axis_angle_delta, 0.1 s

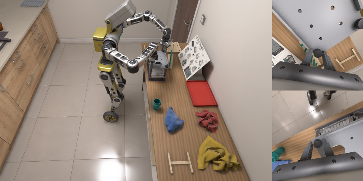R 429 -142 192, 0 -1 -100, 3 100 -1, 34. L 529 108 192, 0 0 -100, -76 65 0, 33. Base. Camera 437 -1365 1238, -8 65 -76, 99 15 3

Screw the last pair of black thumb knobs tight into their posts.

right position: 0.0 0.0 0.0; rotation: 0.01 0.01 1.00 25.5
left position: 0.0 0.0 0.0; rotation: 0.00 0.00 1.00 23.7
base: 0.0 0.0 0.0
